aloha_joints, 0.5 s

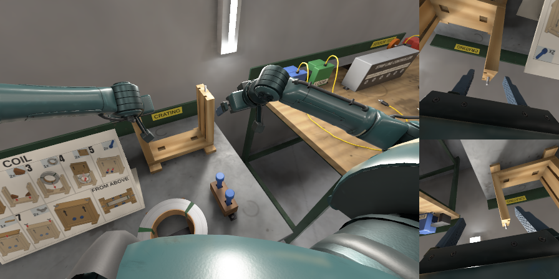R joints 35 61 -37 117 41 -73 45, 522 -318 294, 64 -4 -76, 4 100 -1, 110. L joints 100 4 -120 78 -125 56 -86, 629 -14 291, 71 -1 -70, 1 100 1, 64. Torso joints 487. Base. Head -24 47. Camera 102 -33 675, 62 -28 -73, -41 -91 0
[1.737, 0.063, -2.095, 1.354, -2.183, 0.979, -1.499, 0.58, 0.610, 1.060, -0.644, 2.034, 0.712, -1.276, 0.787, 1.00, 0.487, 0.000, 0.000, 0.000, -0.427, 0.815]

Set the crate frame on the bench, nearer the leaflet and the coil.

[1.736, 0.063, -2.095, 1.354, -2.183, 0.979, -1.499, 0.58, 0.618, 0.949, -0.692, 2.047, 0.560, -1.232, 0.830, 1.00, 0.486, 0.000, 0.000, 0.000, -0.427, 0.815]
